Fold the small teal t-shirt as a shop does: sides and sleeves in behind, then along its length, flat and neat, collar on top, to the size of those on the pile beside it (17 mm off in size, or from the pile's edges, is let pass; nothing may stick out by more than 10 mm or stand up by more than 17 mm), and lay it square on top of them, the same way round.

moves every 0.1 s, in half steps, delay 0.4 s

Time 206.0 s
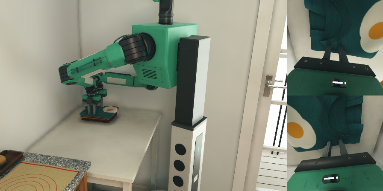C519 R424686733500600500402500519026e516632720 L417685699500600500598500481025e404594613

R501502498
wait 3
R500500500 L500500500
R497500501 L497500501
R493500501 L493500501
R488500501 L491500500
R488500501 L488500501
R487500500 L486498502
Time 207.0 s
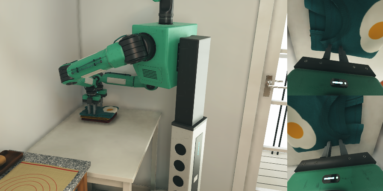C519 R423686733500600500402500519026e515632720 L417685699500600500598500481025e405594613

R488500501 L486498502
R488500501 L488498501
hold
hold
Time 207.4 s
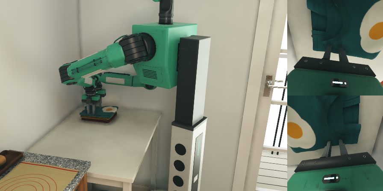C519 R421686733500600500402500519026e513630720 L415685699500600500598500481025e405594613

hold
hold
R501492498 L501492498
R501484498500500500494 L501484498500500500496
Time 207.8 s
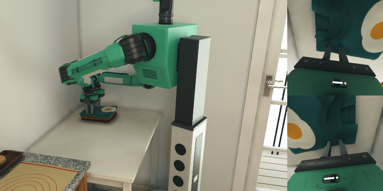C519 R419686733500600500402500519026e511630720 L413685700500600500598500481025e405594613

R504476500 L504476497
R509472500500500500494 L507472495500500500490
R512472499 L512474495500500500491
R513478497 L512482495
R507486499 L509490496
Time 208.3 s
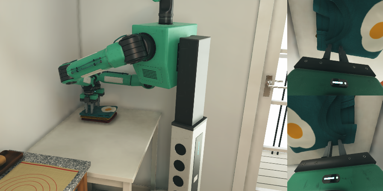C519 R419684733501600500402501519020e511629720 L413682700500600500598500481025e404593613

R504494500
hold
hold
hold
